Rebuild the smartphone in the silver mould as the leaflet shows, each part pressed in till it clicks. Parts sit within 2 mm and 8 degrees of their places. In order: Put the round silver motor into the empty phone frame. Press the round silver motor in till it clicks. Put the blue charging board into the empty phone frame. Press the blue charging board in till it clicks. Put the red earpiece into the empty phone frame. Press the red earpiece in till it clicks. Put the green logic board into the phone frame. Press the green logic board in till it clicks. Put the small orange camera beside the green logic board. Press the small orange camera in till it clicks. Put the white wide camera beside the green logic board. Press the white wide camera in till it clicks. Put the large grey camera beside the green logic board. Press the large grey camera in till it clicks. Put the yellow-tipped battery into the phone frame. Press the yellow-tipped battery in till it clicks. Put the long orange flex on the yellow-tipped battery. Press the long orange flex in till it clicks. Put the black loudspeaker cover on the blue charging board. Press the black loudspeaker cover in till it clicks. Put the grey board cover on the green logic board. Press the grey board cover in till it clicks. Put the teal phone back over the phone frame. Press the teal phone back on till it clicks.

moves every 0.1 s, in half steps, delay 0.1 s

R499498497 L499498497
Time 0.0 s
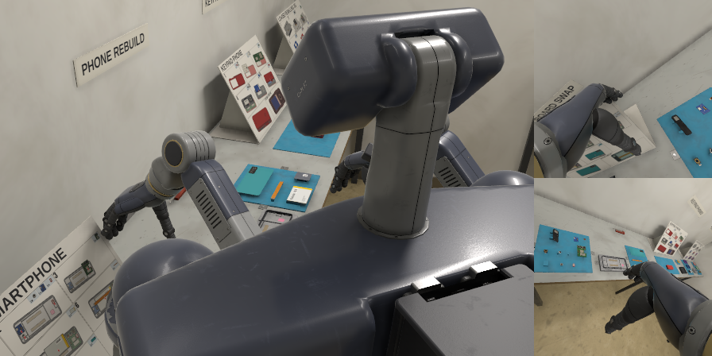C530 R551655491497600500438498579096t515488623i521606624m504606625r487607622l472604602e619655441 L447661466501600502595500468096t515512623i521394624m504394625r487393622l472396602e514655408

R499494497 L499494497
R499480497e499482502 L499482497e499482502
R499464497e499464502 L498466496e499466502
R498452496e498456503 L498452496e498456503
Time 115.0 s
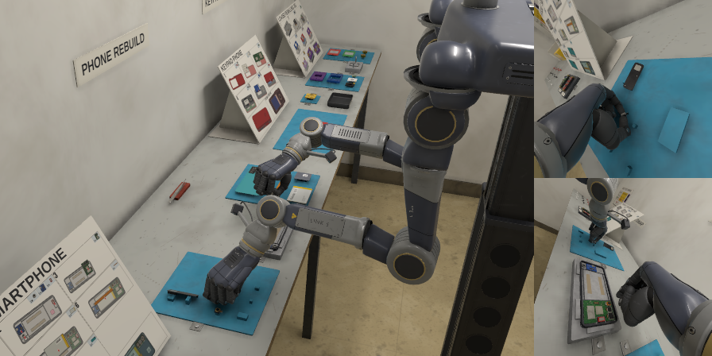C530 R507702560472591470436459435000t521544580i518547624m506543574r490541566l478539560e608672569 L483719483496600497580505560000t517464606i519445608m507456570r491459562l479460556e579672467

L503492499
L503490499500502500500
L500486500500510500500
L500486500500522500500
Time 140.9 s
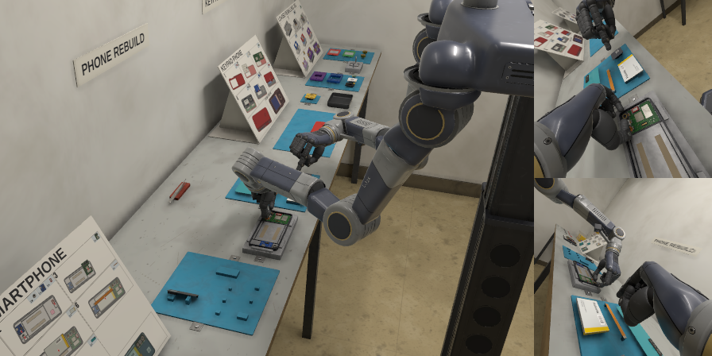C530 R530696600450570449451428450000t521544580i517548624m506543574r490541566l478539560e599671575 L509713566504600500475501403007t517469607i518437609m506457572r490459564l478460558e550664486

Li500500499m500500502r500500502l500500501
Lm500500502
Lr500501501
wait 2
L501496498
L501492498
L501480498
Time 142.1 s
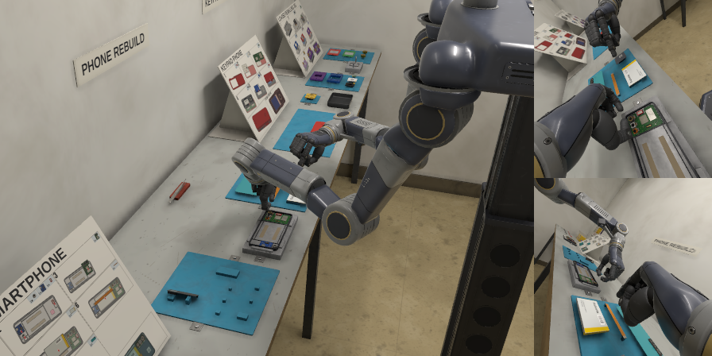C530 R530696600450570449451428450000t521544580i517548624m506543574r490541566l478539560e599671575 L509705565504600500475501403007t517469607i518437608m506457574r490460566l478461559e550664486

L501478498498500499500
L501488498
hold
hold
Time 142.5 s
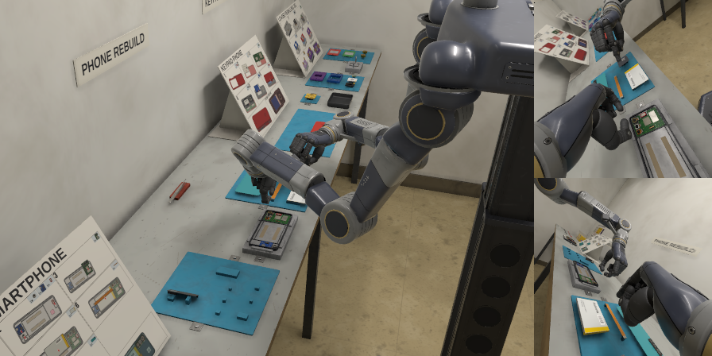C530 R530696600450570449451428450000t521544580i517548624m506543574r490541566l478539560e599671575 L508702565504600500475501403007t517469607i518437608m506457574r490460566l478461559e549664487

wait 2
Lt504498501i500497502m500500502
Lt524486502i497478509m499500514r500501505l500500501
Lt541470495i501448507m497472545r498491535l500500517
Lt542455481i504436494m497419544r494448554l492477541
Lt521448470i507451484m499400513r493405530l481434535
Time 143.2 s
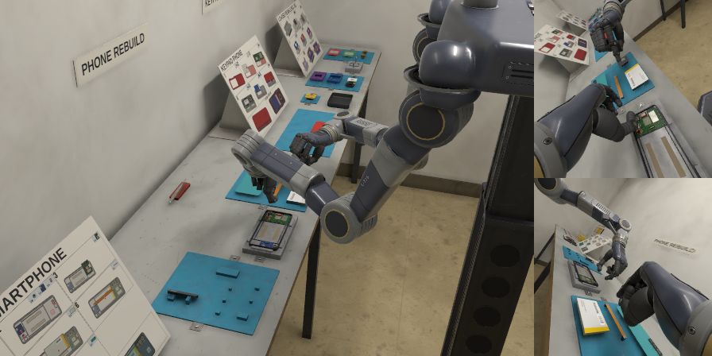C530 R530696600450570449451428450000t521544580i517548624m506543574r490541566l478539560e599671575 L508702565504600499475501403013t552449607i516398618m504444610r489458591l479462571e549664487

Lt496455471i508476486m501427485r495413498l480424509
Lt487473482i506491492l489448488
Lt490490494i502500501m500494495l499483490
Lt498506505i495522517m499521513r500507504
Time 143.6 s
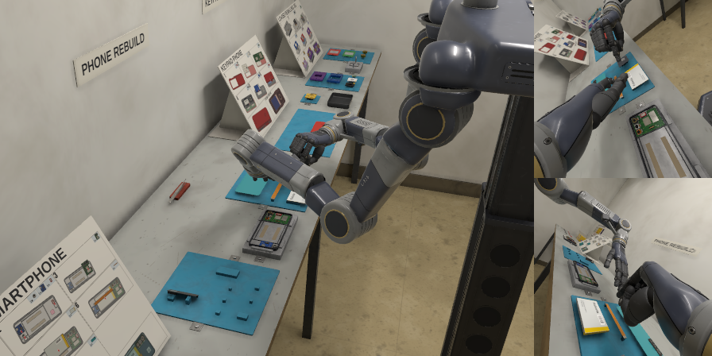C530 R530696600450570449451428450000t521544580i517548624m506543574r490541566l478539560e599671575 L508702565505600499475501403025t558397575i526361601m504353608r483362605l459384592e549664487

Lt496521512i491554527m499569514r502545516l502518509
Lt487535512i493577519m501595480r505586496l511558507
Lt474543503i497562506m503572453r506582458l516573478
Lt471538494i500532498m502530456r505545447l512551460
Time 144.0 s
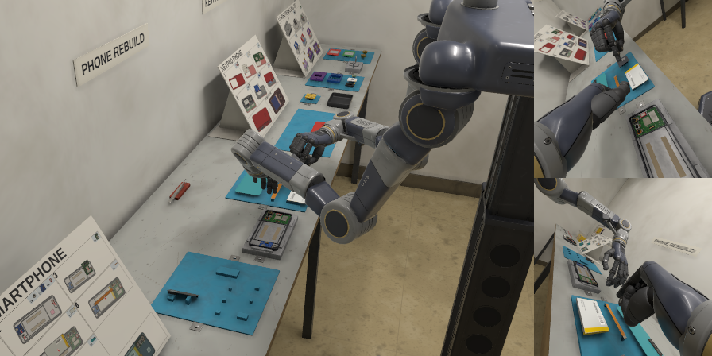C530 R530696600450570449451428450000t521544580i517548624m506543574r490541566l478539560e599671575 L508702565504600499475501403000t547423587i516428629m505443607r486435612l468427603e549664487

Lt481523494i500509498r502510467l508517467
Lt490511496i500502499m500501494l503502488
Li500502499r500500498l501500494
Rt500501502i500503501 Lt498502499i501504499m500500499r500500499
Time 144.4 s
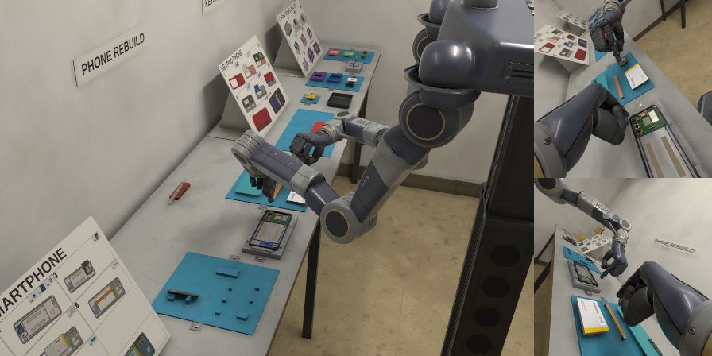C530 R530696600450570449451428450000t521544580i517548624m506543574r490541566l478539560e599671575 L508702565504600500475501403000t522454581i516447626m506456575r490460567l477462563e549664487

Rt499498518i498517504
Rt496481538i497538504 Li501504499
Rt495458539i498548499l501500500
Rt496449522i500539495
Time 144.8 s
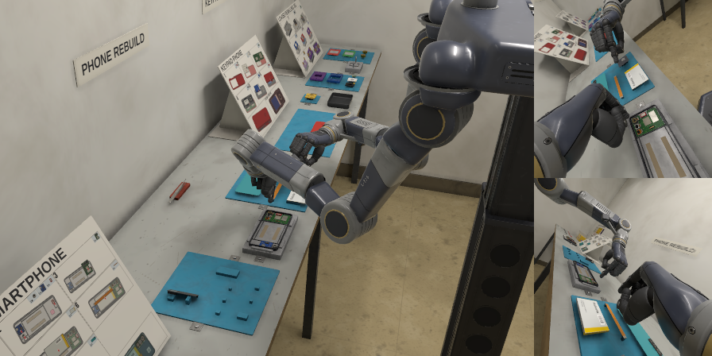C530 R530696600450570449451428450010t519535611i515575629m506543574r490541566l478539560e599671575 L508702565505600500475501403000t521455580i517451625m506456574r490460566l477461560e549664487

Li500501500
hold
Rt499493499
hold
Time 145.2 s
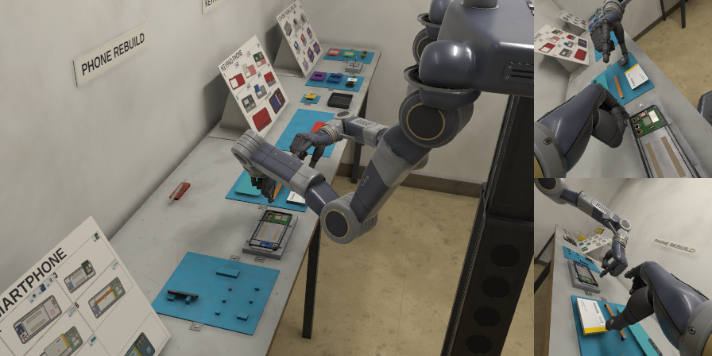C530 R530696600450570449451428450069t515489623i515602625m506543574r490541566l478539560e599671575 L508702565505600500475501403000t521455580i517452625m506456574r490460566l477461560e549664487

hold
hold
R500500496508494493500t500504501i499500500 L502500497509492501500
R498502492517488487500i499500500 L501504494517480498500
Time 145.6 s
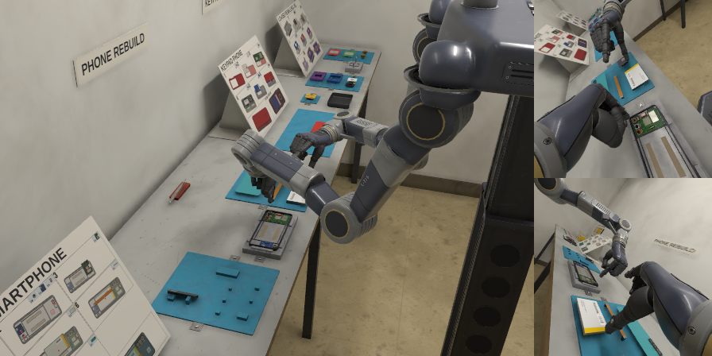C530 R530696600451571449451429450070t515488623i515602625m506543574r490541566l478539560e599671575 L508702566504600501476502403000t521455580i518452625m506456574r490460566l477461560e550664486

R496504486526478478500i500501500 L503508490528468500500
R498506480537470473500i501500500 L505510487538458501500
R497508477542468471500 L505512487542456503500
R497508477546468471500 L504514489537460508500
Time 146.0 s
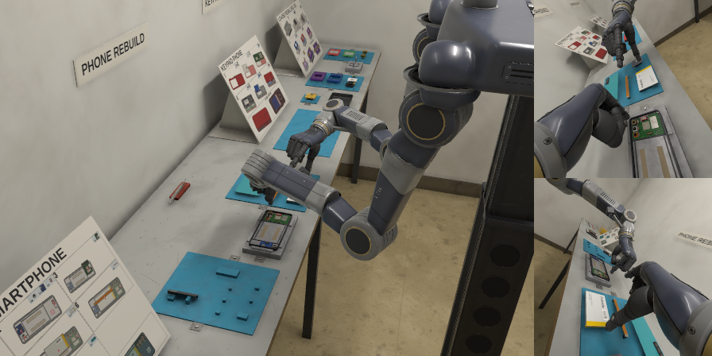C530 R530699597477590464453457423065t515492624i515600626m506543574r490541566l478539560e596670578 L509704565500596529506529404000t521455580i518452625m506456574r490460566l477461560e566670476

R497512477549466475500t501500500 L505516491525472505500
R497514477546468480500 L503518495512484503500
R498518483536476486500t500499500 L501518498
R500520488524484491500 L501516498
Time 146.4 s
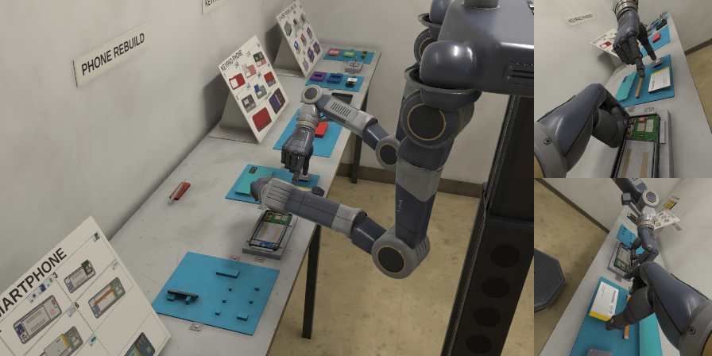C530 R530702594497600491467490406065t516492624i515599626m506543574r490541566l478539560e594670579 L509708564492592539519540410000t521455580i518452625m506456574r490460566l477461560e574672471

R501518494512492495500 L501512498502500501500
R502512497504498500500 L503510499
L504512498
R501502498 L503516499
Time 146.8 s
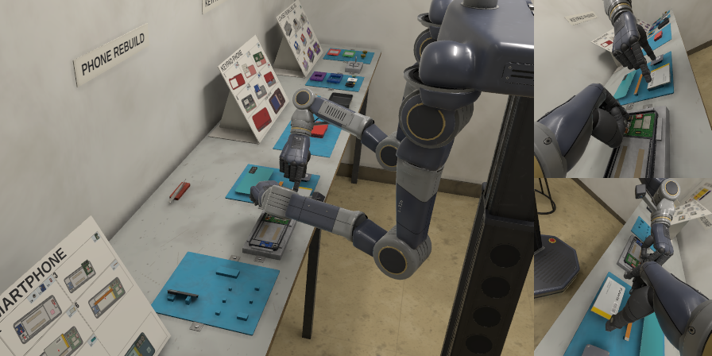C530 R530706593500600499472499404066t515491624i515599626m506543574r490541566l478539560e594670578 L509710564491591541519542411000t521455580i517452625m506456574r490460566l477461560e574671470

L503520499
L503522499i499500500
L504524498
L504526498
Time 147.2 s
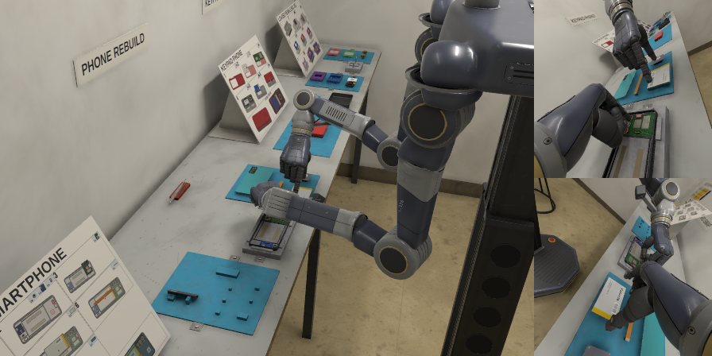C530 R530706593500600499472499404065t515491624i515599626m506543574r490541566l478539560e594670578 L509710564491591541519542411000t521455580i517452625m506456574r490460566l477461560e574671471

L504524498
L504520498
L504512498
L503504499
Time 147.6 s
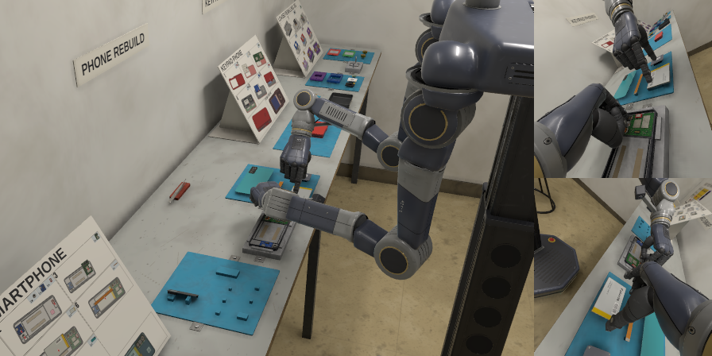C530 R530706593500600499472499404065t515491624i515599626m506543574r490541566l478539560e594670578 L509710564491591541519542411000t521455580i517452625m506456574r490460566l477461560e574672470

L503494499
L503484499
L503470499
R504498498 L503462499
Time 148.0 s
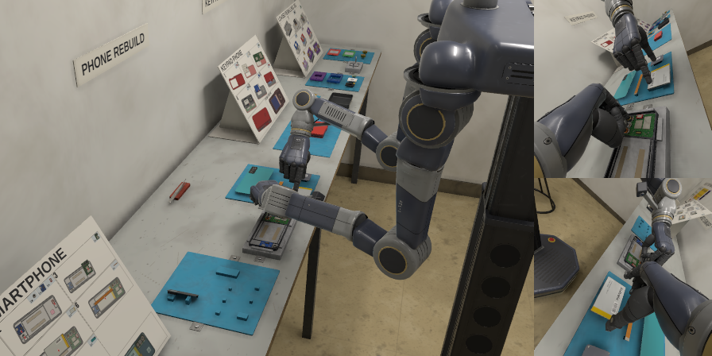C530 R530706593500600499472499404065t515491624i515599626m506543574r490541566l478539560e594670578 L509707564492591540519541411000t521455580i517452625m506456574r490460566l477461560e574672470

L504468498
L503480499
L501490498
hold
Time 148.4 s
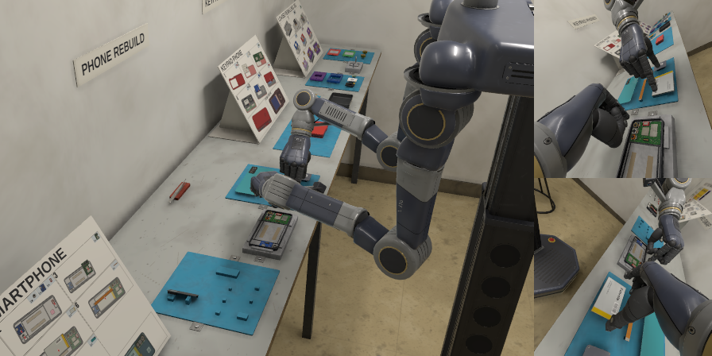C530 R530706593500600499472499404065t515491624i515599626m506543574r490541566l478539560e594670578 L509702564492591540519541411000t521455580i517452625m506456574r490460566l477461560e574672470

hold
hold
R503504499
R503512499
R503520499
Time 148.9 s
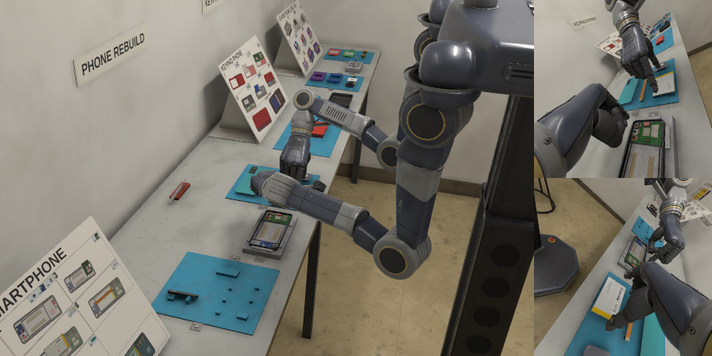C530 R530707593500600499472499404065t515491624i515599626m506543574r490541566l478539560e594670578 L509702564492591540519541411000t521455580i517452625m506456574r490460566l477461560e574672470

R502524501
R501522498
R501518498
R501512498
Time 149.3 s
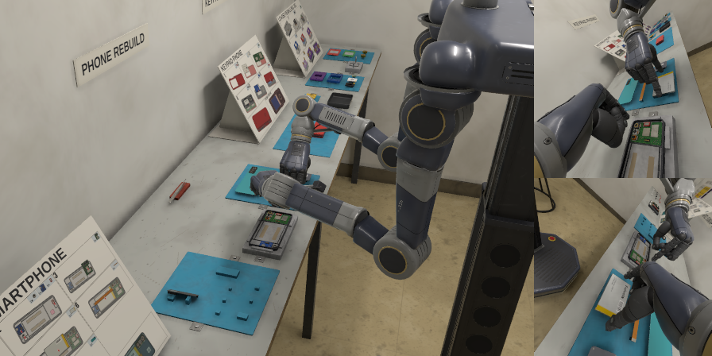C530 R530712593500600499472499404065t515491624i515599626m506543574r490541566l478539560e595670578 L509702564492591540519541411000t521455580i517452625m506456574r490460566l477461560e574672470

R501506498
R501502498
hold
hold
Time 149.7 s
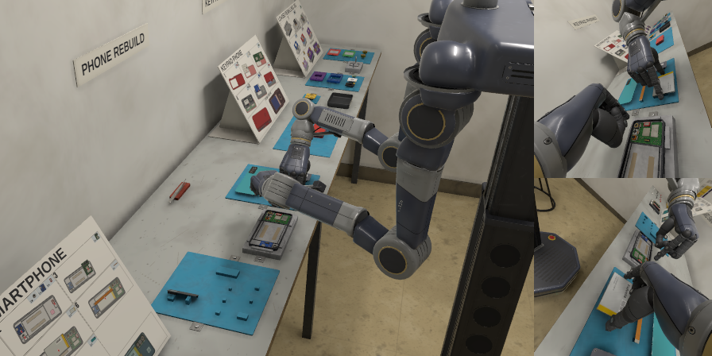C530 R530713593500600499472499404065t515491624i515599626m506543574r490541566l478539560e595670577 L509702564492591540519541411000t521455580i517452625m506456574r490460566l477461560e574672470

Rt500505501i500499500
Ri500498500
Rt500505500
Ri500506498
Rt500501500i500504499
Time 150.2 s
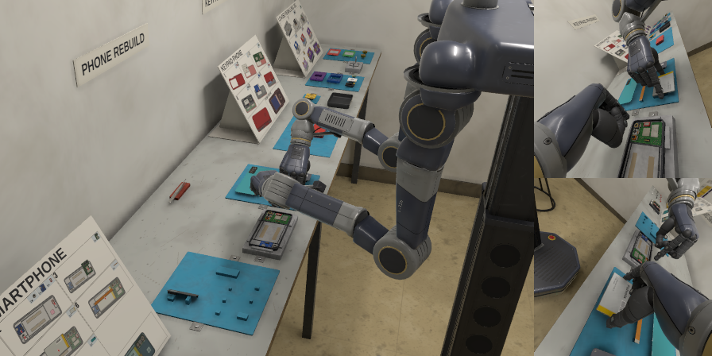C530 R530713593500600499472499404059t515496624i516596627m506543574r490541566l478539560e595670577 L509702564492591540519541411000t521455580i517452625m506456574r490460566l477461560e574672470

Rt500505501i500498500m500500498r500500498l501500498
Rt500507502i500495501m500500497r500500497
Rt500508502m500500497r500500497l501501497
Rt500508501m500500497r500500497
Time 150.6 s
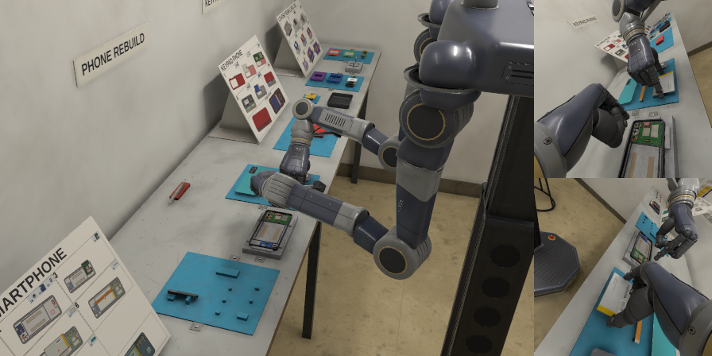C530 R530713593500600499472499404058t515497625i516595627m506543572r490540564l479539558e595670577 L509702564492591540519541411000t521455580i517452625m506456574r490460566l477461560e574672470

Rm500500497r500500497l501500498
Rm500500497r500500497l500500498
Rm500500497l500500498 L502498497
R503496499m500500497r500501497l500500498 L500496479503500502500
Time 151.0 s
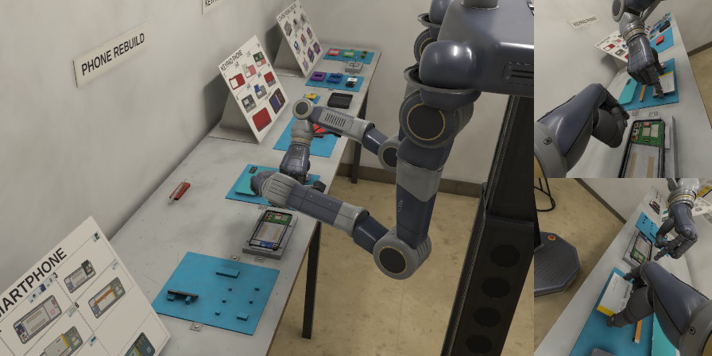C530 R530713593500600499472499404057t515497625i516595627m506544568r490540560l479540555e595670577 L509702564492591540519541411000t521455580i517452625m506456574r490460566l477461560e574672470

R501492498 L497496457508500502500
R500480496m500500497r500501498l500501498 L493494427512500503500
R497470489 L491490403519500504500
R488464468m500501498r500501498 L490490388521500503500
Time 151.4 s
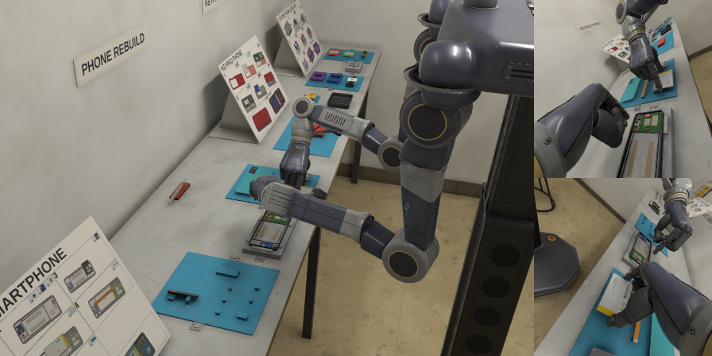C530 R530710593500600499472499404057t515497625i516595627m506544564r490541558l478540552e595670578 L508701552490588547518548414000t521455580i517452625m506456574r490460566l477461560e582671466

R479464444 L489490383521500503500
R466474418m500501499r500501499l500501499 L489490383520502505500
R456486401 L490492386520502505500
R454494391 L490492388521500503500
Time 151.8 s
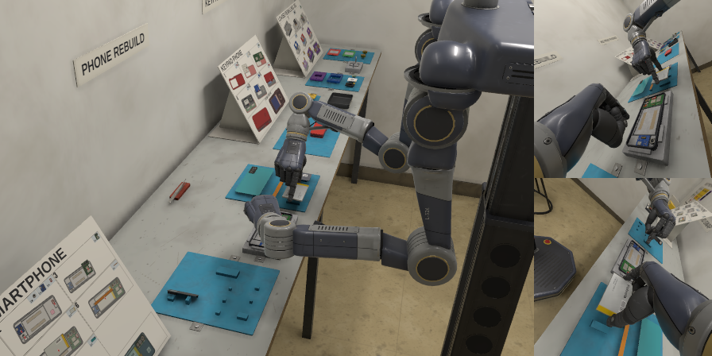C530 R524704579500600499472499404058t515497625i516595627m506545563r490542556l478541551e594670576 L505698527487579560516562423000t521455580i517452625m506456574r490460566l477461560e587671467

R454498388 L489490395521500503500
R453502392 L493492420514502504500
R457504402 L495496449509502501500
R469510422 L498498476
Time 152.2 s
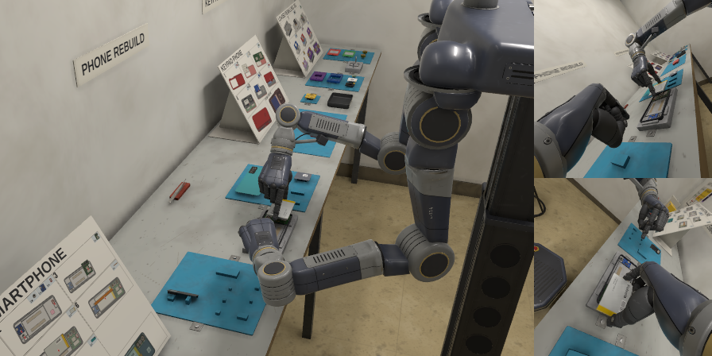C530 R513704554500600499472500404058t515497625i516595627m506545562r490543556l478542551e589669574 L503696507485570570514572432000t521455580i517452625m506456574r490460566l477461560e583671470

R478516446 L501498494
R488516472 L504500500500500500500
R497510489
L502498501
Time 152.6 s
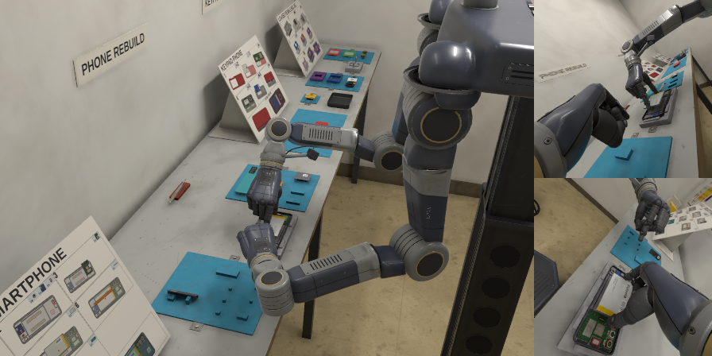C530 R508707544500600499472499404058t515497625i516595627m506545562r490543556l478542551e587669573 L502696505485569571514573433000t521455580i517452625m506456574r490460566l477461560e582671470

R502502501
hold
hold
hold
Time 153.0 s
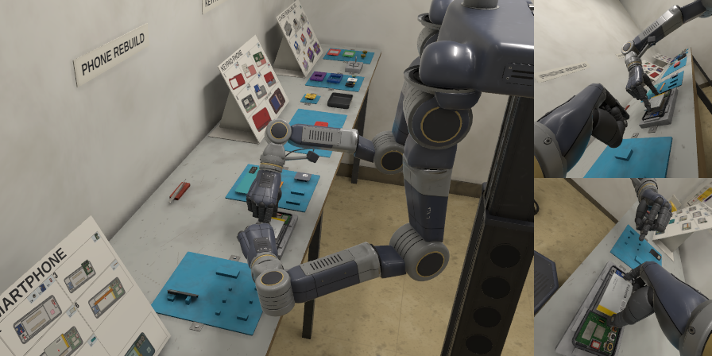C530 R508708544500600499472499404058t515497625i516595627m506545562r490543556l478542551e587669573 L502696505485569571514573433000t521455580i517452625m506456574r490460566l477461560e582671470

hold
L502500501
hold
L503500502
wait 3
